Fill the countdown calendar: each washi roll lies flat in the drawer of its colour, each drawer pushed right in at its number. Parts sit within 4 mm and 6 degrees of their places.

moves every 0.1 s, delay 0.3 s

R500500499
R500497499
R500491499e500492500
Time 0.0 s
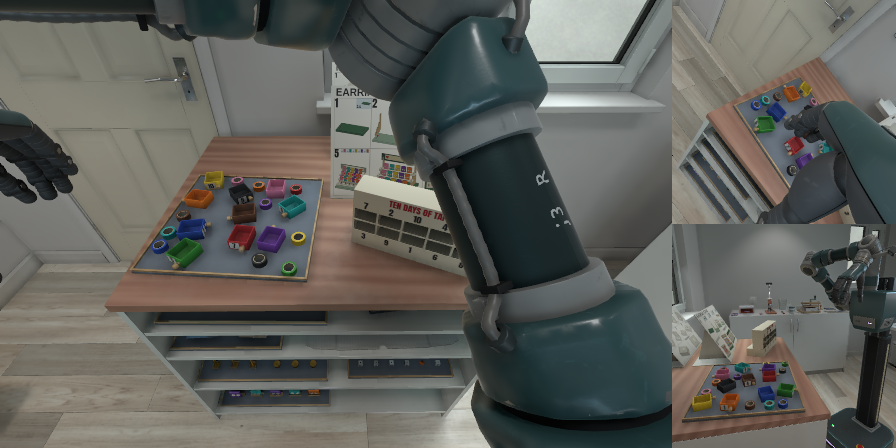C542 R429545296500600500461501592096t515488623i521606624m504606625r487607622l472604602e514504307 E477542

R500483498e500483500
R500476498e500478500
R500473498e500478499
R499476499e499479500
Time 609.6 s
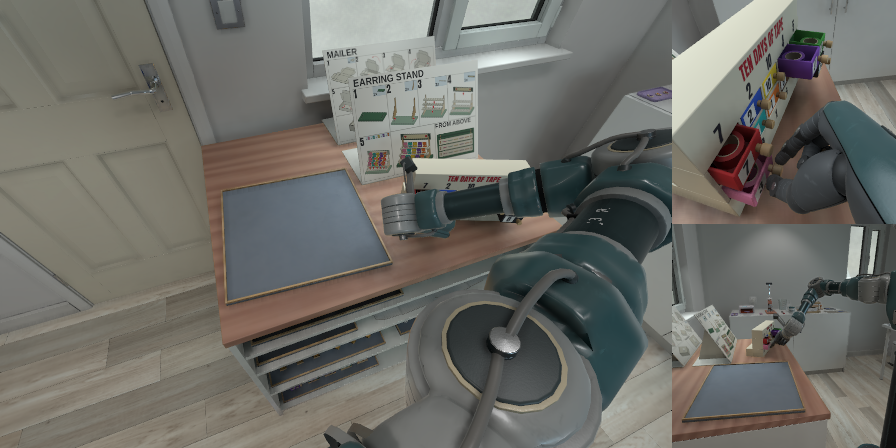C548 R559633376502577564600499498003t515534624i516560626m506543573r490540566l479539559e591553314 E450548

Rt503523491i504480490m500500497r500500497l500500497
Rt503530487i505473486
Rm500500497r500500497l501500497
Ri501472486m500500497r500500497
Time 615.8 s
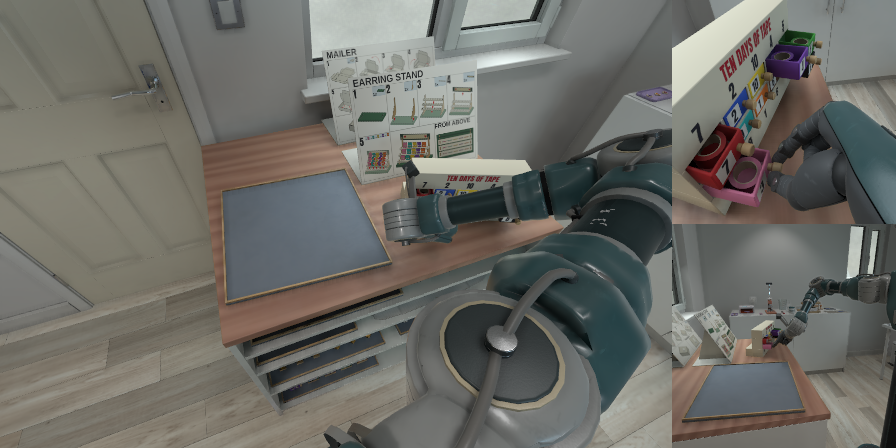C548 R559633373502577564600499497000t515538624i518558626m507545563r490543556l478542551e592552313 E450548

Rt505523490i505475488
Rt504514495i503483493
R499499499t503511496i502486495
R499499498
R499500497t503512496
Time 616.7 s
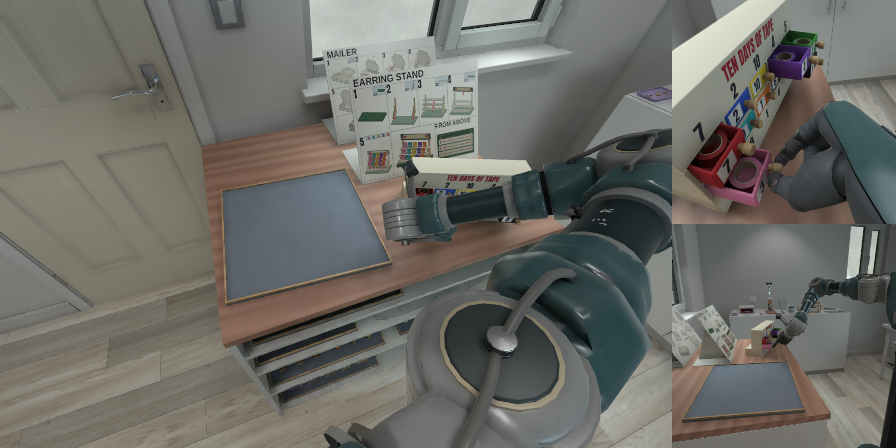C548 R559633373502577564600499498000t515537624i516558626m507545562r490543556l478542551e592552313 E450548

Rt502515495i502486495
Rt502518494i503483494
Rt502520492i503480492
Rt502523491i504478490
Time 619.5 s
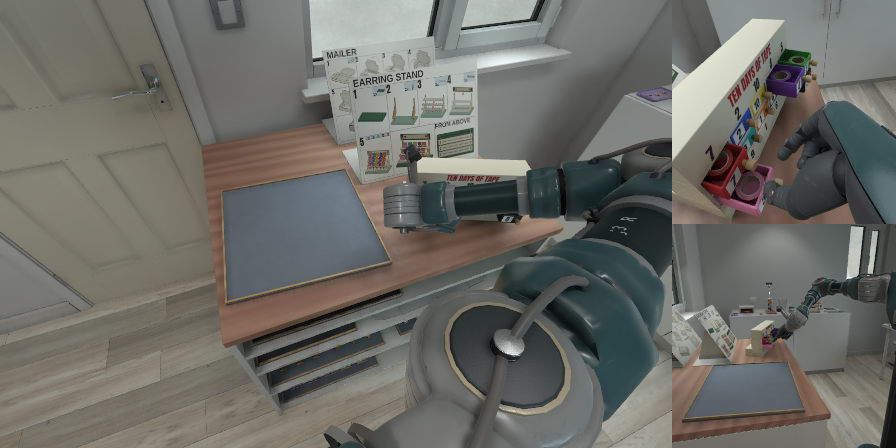C548 R558623373503577564600499496013t515527625i515567626m506543574r490540566l479539559e595552309 E450548

hold
R500501499
R500502501
R500502504
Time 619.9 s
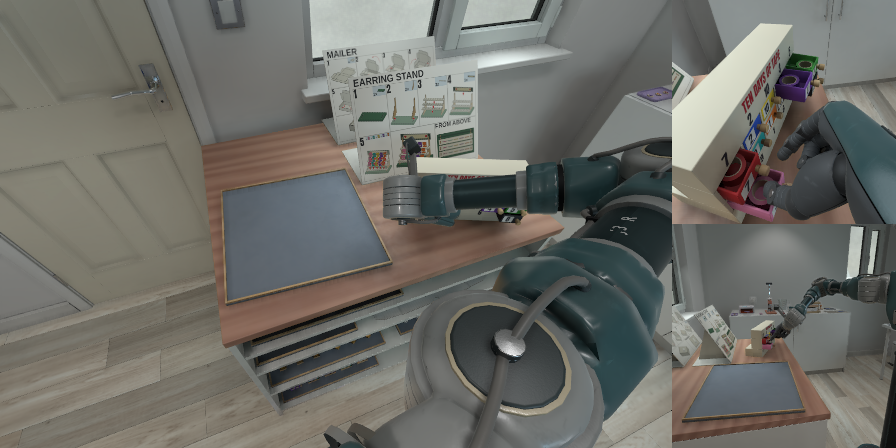C548 R558622375503577564600499496013t515527625i515567626m506543574r490540566l479539559e595552309 E450548

R500503506
R500504506
R501504506t500504500i500496500
R500502504t500506500i501494500
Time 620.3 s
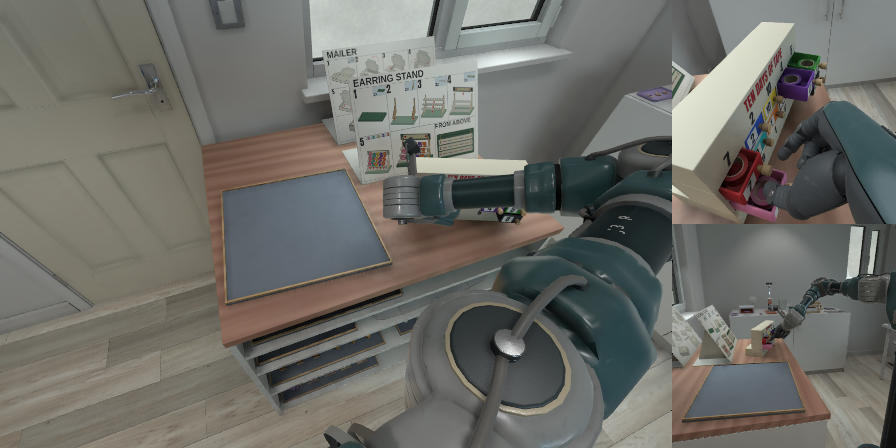C548 R558622376503577564600499496013t515527625i515567626m506543574r490540566l479539559e595552310 E450548

R500501502t500506500i501494500
Rt500505500i501493500
Rt500505500i500494500
Ri500493500
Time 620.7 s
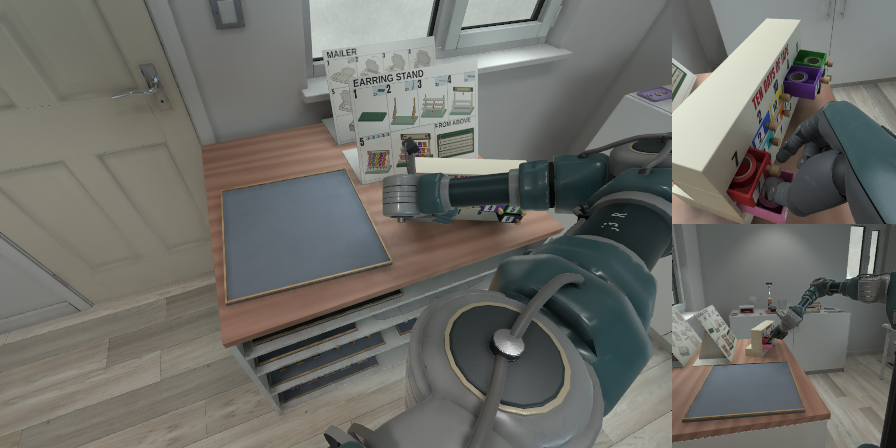C548 R558624379503577564600499496007t515531625i516562626m506543574r490540566l479539559e593552311 E450548

Rt500502499i500497499
Rt501512496i502487495m500500499r500500498l500500499
Rt502523491i504478490m500500497r500500497l500500497
Rt503530487i506473486r500500497
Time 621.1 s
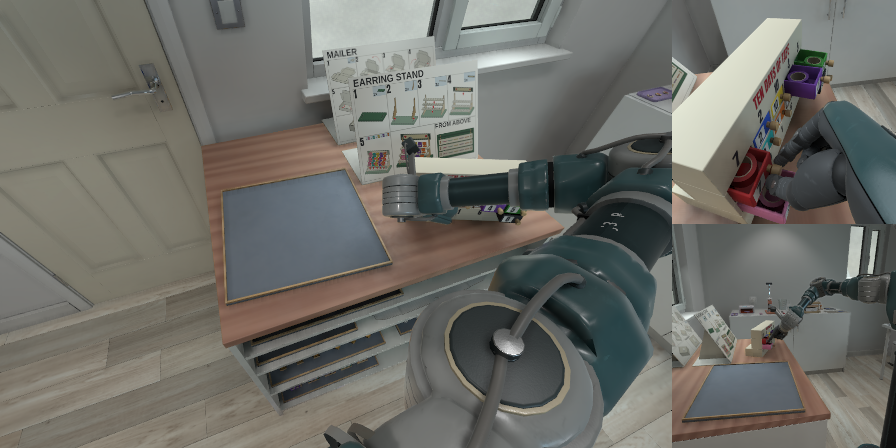C548 R558624379503577564600499496001t515534625i516557627m506543574r490540566l479539559e593552312 E450548

Rt503529487i505473486m500500497r500500497l501501497
Ri505472486m500500497r500500497
Rm500500497r500500497l501501498
Rm500500497r500500497l500500498
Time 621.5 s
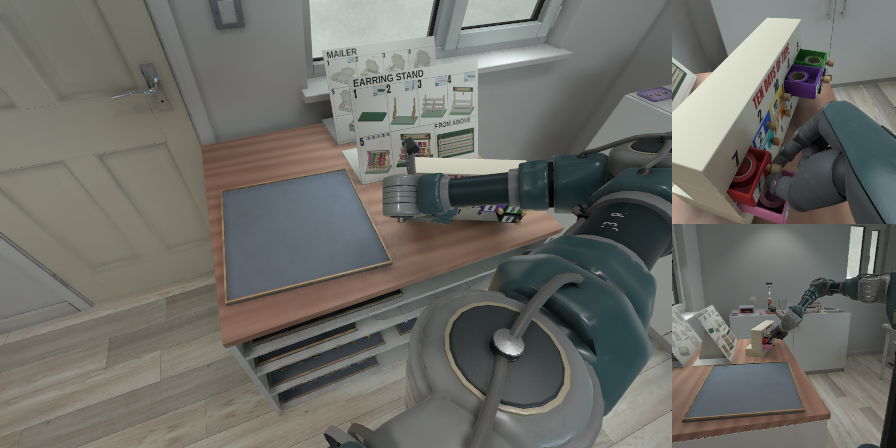C548 R558624379503577564600499496000t515536624i516555625m506543571r490540563l479539556e593552311 E450548

hold
Rm500500497r500501497l500500498
R499499497
R499499496m500500497r500501498l500501498
R500500495
R500500494
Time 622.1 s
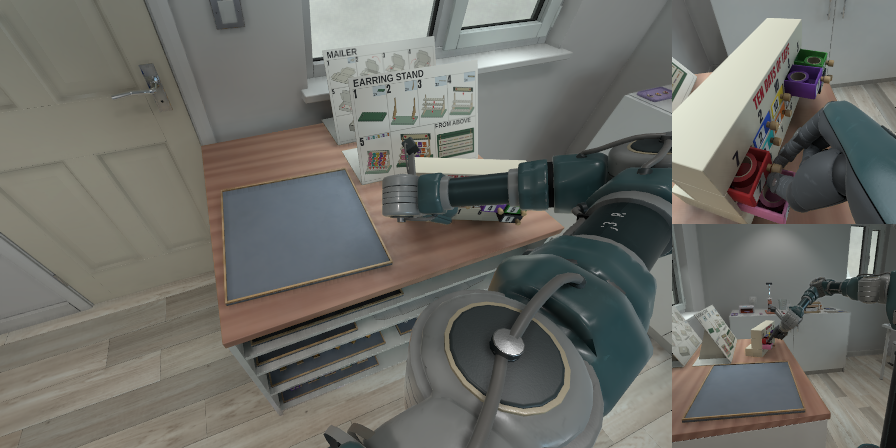C548 R558624379503577564600499496000t515536624i516555626m506544567r490540559l479540553e593552311 E450548

R500499494m500501499r500501499l500501499
R500499495
hold
hold
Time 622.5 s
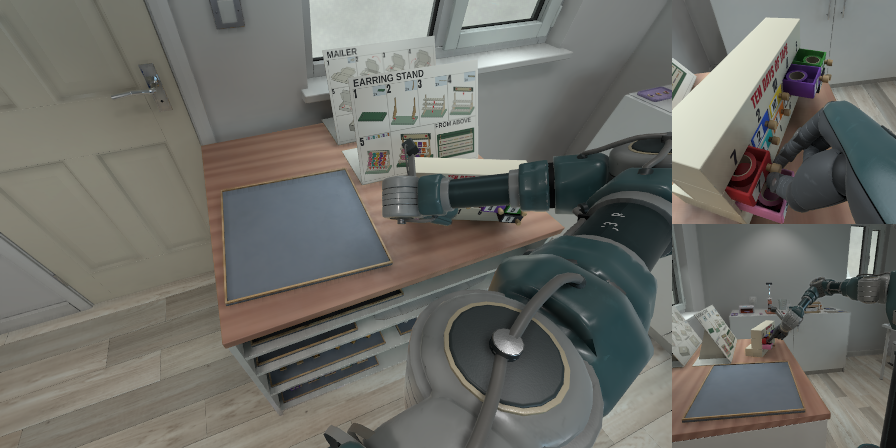C548 R558624378503577564600499496000t516536624i516556626m506544564r490541557l478541551e594552311 E450548

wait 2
R500500496
R500500494
R500499493
R500499493
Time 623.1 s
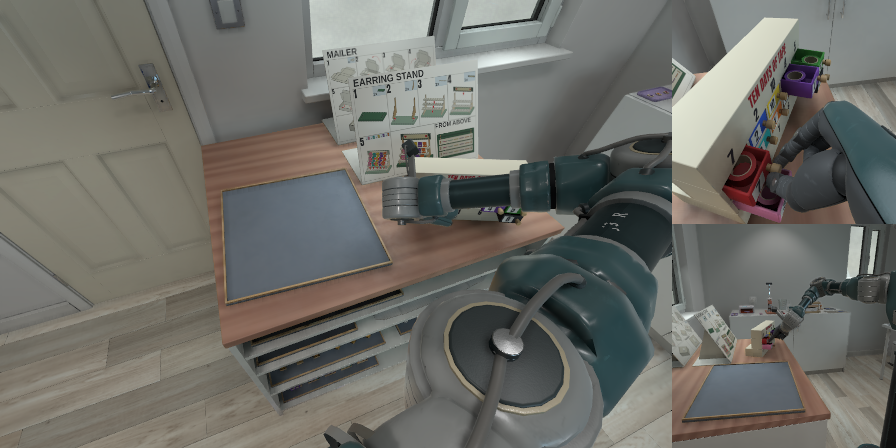C548 R558624377503577564600499496000t516536624i516556626m506545563r490542556l478542551e594552311 E450548

R500499493
R500500493
R501499492
R501499492
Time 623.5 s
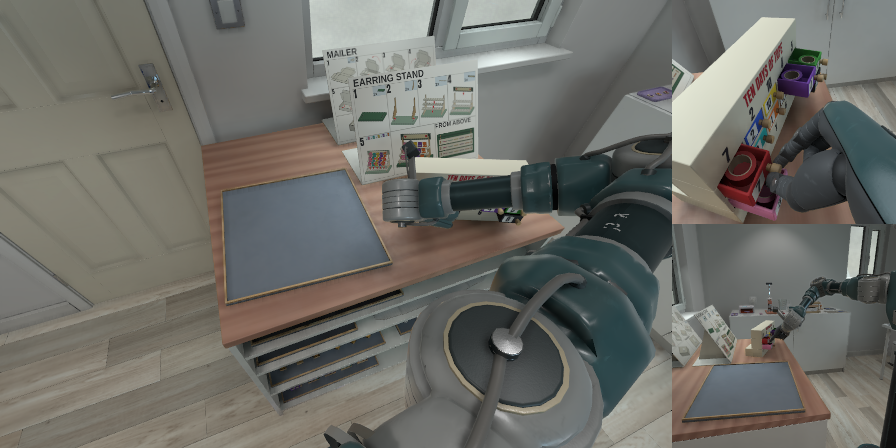C548 R558624376503577564600499496000t516536624i516556626m506545563r490542556l478542551e594552310 E450548

R500499492
R500500493
R500499493t501528488i506472485r499501500
R500499493
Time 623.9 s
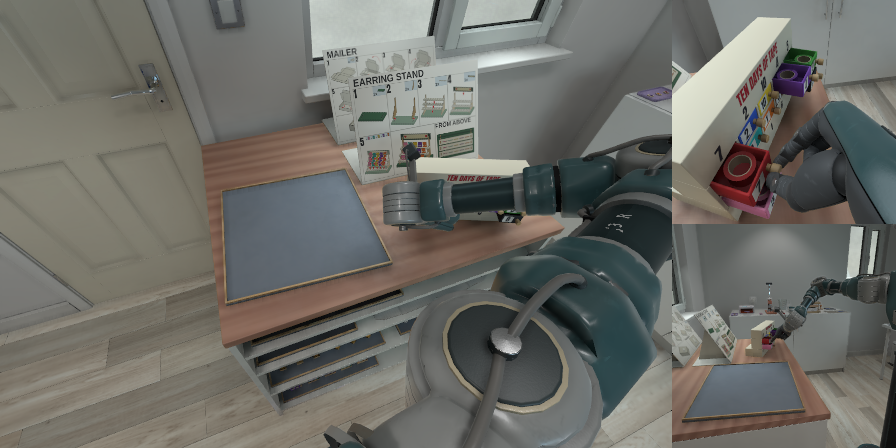C548 R558624374503577564600499496000t516536624i516555626m506545563r490542556l478542551e594552310 E450548

hold
R501500496
hold
R500499497
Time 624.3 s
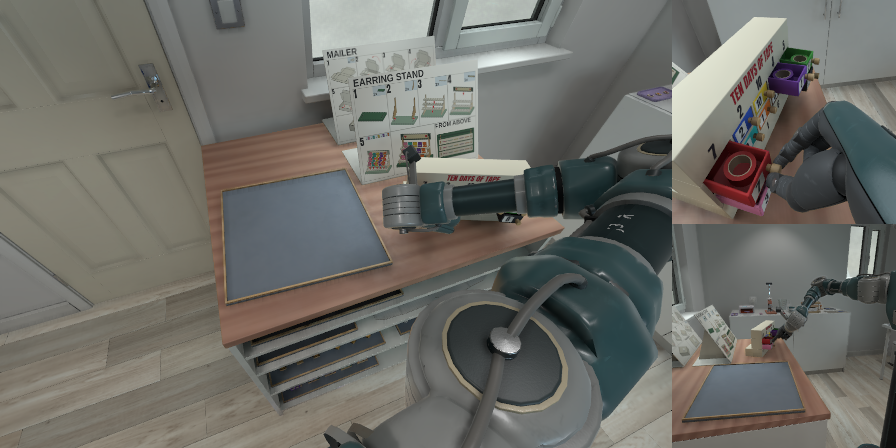C548 R558624372503577564600499496000t516536624i516555625m506545563r490543556l478542551e595551309 E450548

hold
Rt501522491i504479490
Rt500508498i501493498
Rt500499500i500501500
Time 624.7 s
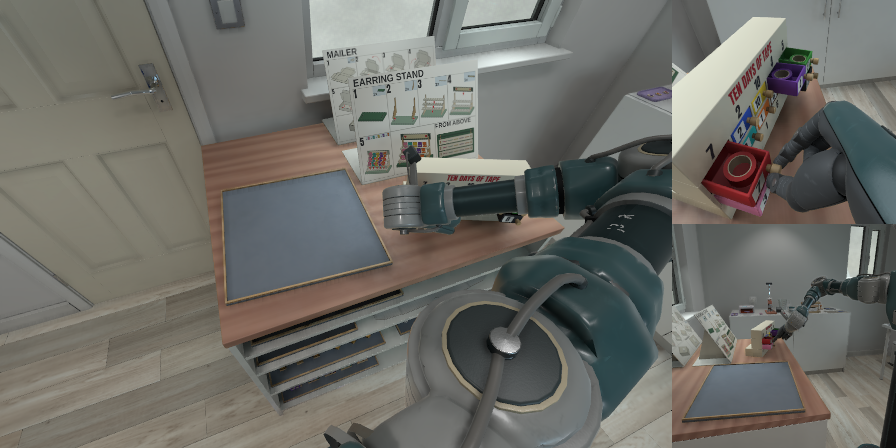C548 R558624372503577564600499496000t516536624i516555625m506545563r490543556l478542551e595551309 E450548

Rt500499500
Rt500498500i500501500
Rt500498500i500502500
Rt499495499i499506499m500500502r500499501l500499501
Rt499493499i499509499m500499505r500500503
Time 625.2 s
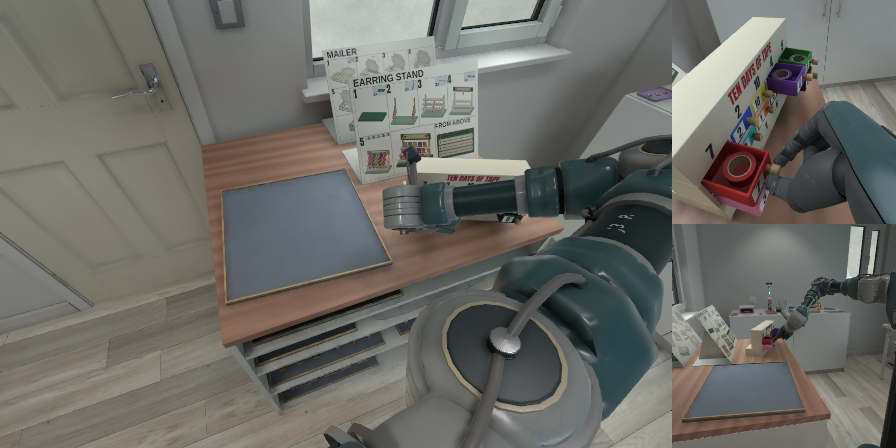C548 R558624372503577564600499496003t516533625i516557626m506545563r490543556l478542551e595551309 E450548

Rt499496500i499507500m500499504r500499504l501498505
Rm500498505r501497504l501499503
Rm500498504r501498504l501499506
Rm500499504r500498504
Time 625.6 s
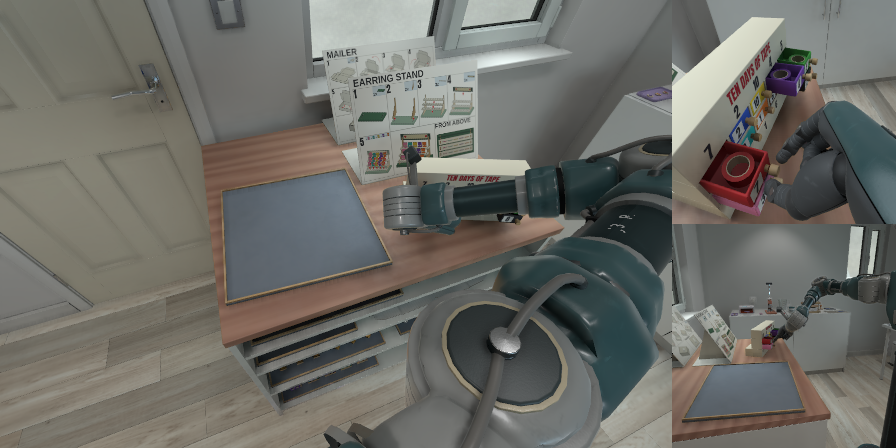C548 R558624372503577564600499496012t515527624i515564625m506544567r490542558l478541552e595551309 E450548

Rr500500502l500499504
R500496498m500501502r500500502l500500502
R500493497r500500502e505503494
R499487496r500500502
